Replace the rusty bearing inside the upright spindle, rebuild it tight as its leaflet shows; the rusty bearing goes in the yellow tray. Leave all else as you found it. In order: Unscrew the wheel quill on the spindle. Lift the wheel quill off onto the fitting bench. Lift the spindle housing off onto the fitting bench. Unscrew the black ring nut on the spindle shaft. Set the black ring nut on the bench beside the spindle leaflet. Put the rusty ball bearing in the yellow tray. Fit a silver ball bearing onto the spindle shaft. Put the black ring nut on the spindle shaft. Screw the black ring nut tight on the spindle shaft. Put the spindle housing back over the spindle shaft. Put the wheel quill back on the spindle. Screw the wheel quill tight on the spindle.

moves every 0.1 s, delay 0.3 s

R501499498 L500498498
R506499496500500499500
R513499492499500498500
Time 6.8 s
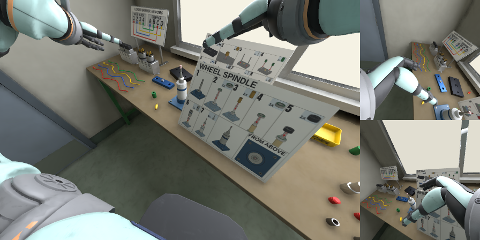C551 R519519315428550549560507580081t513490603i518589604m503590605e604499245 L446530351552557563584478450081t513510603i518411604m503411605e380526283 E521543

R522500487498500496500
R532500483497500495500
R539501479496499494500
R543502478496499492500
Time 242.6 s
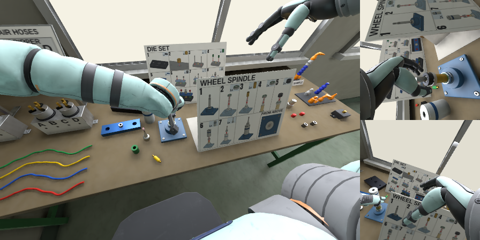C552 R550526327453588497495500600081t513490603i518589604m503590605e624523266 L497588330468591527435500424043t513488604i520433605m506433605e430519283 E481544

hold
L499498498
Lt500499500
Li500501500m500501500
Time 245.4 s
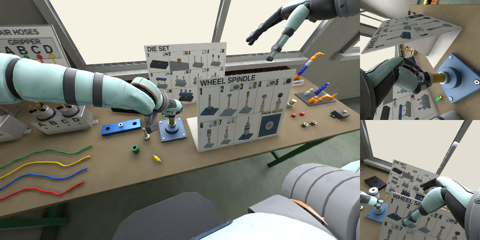C552 R550526327453588497495500600081t513490603i518589604m503590605e625524266 L497591330485591540406500465022t518478604i523442605m505444605e417523280 E481544

Lt499458476i496523491m501521488
hold
Lm504522487
Lt500467485i494517494m498518491
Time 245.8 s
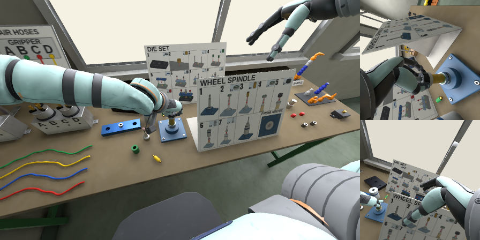C552 R550526327453588497495500600081t513490603i518589604m503590605e624524266 L497591330486591540406501465021t513477604i522443605m500445605e417524281 E481544

L501496497500501501500t497487497i497506499m498507498
L500493498t499500500i499499500m499500500
L500490499t499501500i500499500m500499500
L500488498t499501499i500498499m499498499
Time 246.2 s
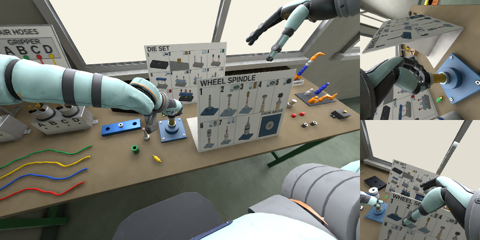C552 R550526327453588497495500600081t513490603i518589604m503590605e625524266 L497590330486591540406501465023t514479604i523443605m504444605e417523281 E481544

L500490497t499500499i500498500m499497500
L499492498t500505499i500494500m500494500
L499493499t499510500i498490500m501489500
L499494499t499511501i497490500m501489500
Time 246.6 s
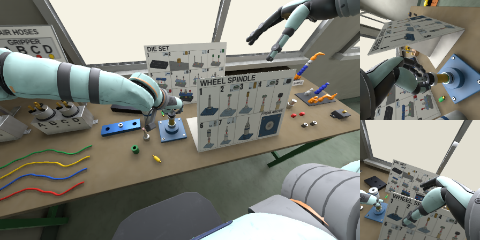C552 R550526327453588497495500600081t513490603i518589604m503590605e624524266 L497587330486590540406500465027t514480604i523441605m504442605e417521280 E481544

L499496499i497494500
Lm501497500
Lt500501500
hold
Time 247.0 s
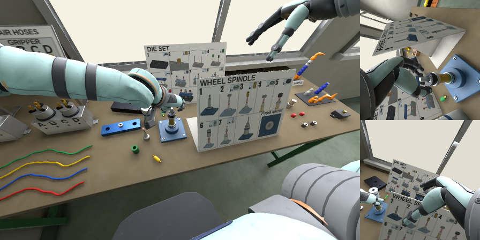C552 R550526327453588497495500600081t513490603i518589604m503590605e624523266 L497585330485591540406500465048t513491604i521430605m504431605e417519279 E481544

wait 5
L500491498
L499484499t500502500i500497500m500497500
L496484500499495497500t500508500i500492500m500492500
L493488502497490494500
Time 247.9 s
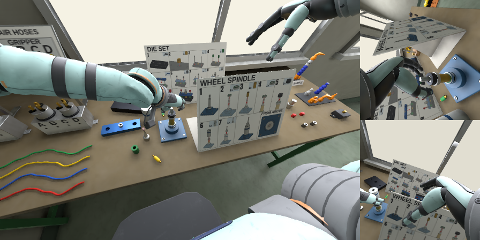C552 R550526327453588497495500600081t513490603i518589604m503590605e624523266 L497584330486591540406500465049t513492604i520430605m505430605e417518279 E481544

L490493504496487492500
L488498505496485491500
L487500505497484491500
L487501505497484491500
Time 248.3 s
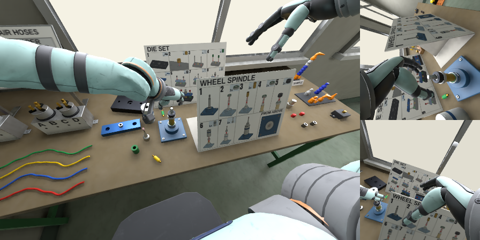C552 R550526327453588497495500600081t513490603i518589604m503590605e624524266 L494579331488593535412506454064t513499604i520423605m505423605e415516277 E481544

L488502505496485491500
L488502505496485491500
L487502505497484491500
L487503504497484491500
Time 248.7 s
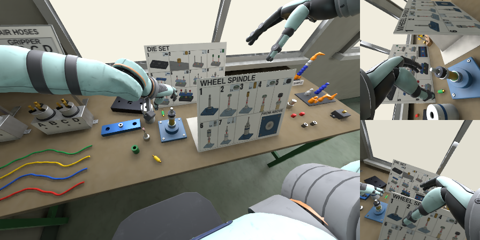C552 R550526327453588497495500600081t513490603i518589604m503590605e624524266 L489580334494596526427513433065t513500604i520422605m505422605e411519276 E481544

L488504504496485491500e494507499
L488504505496485490500e494507499
L487503505497484491500
L487504504497484491500
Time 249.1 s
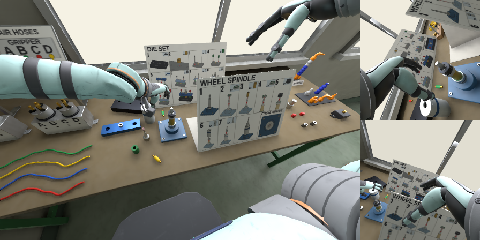C552 R550526327453588497495500600081t513490603i518589604m503590605e624524266 L484582336502598520447518417065t513500604i520422605m505422605e407523276 E481544

L488504504496484491500
L488504504496485491500
L488505504497485491500
L488505504497484491500
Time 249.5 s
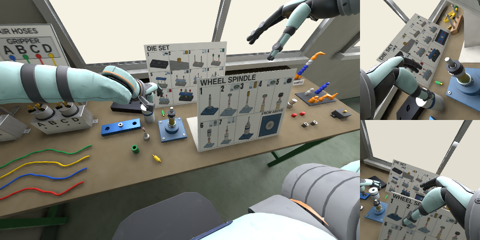C552 R550526327453588497495500600081t513490603i518589604m503590605e624523266 L480584339512598515471518406065t513500604i520422605m505422605e404526275 E481544

L488505504496484491500
L488505504496485491500
L489506504496485491500
L489506504497484491500
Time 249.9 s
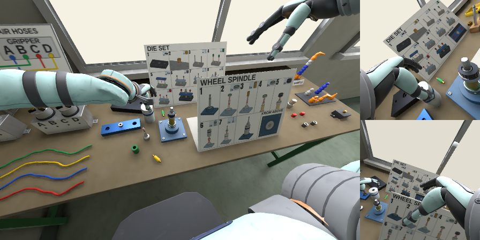C552 R550526327453588497495500600081t513490603i518589604m503590605e624523266 L475587341522597514497515401065t513500604i520422605m505422605e402530274 E481544

L489506503497484491500
L490507503496485491500
L492507502497486492500e499505500
L494507501497488493500e502505502
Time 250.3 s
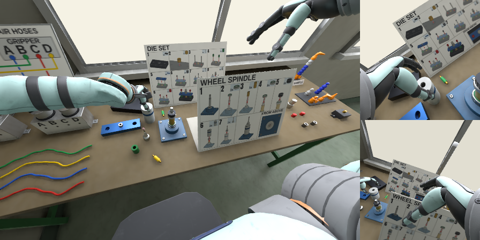C552 R550526327453588497495500600081t513490603i518589604m503590605e624523266 L470590344532594514522507403065t513500604i520422605m505422605e400533274 E481544

L496504500498493496500e501504501
Le501502501
hold
hold
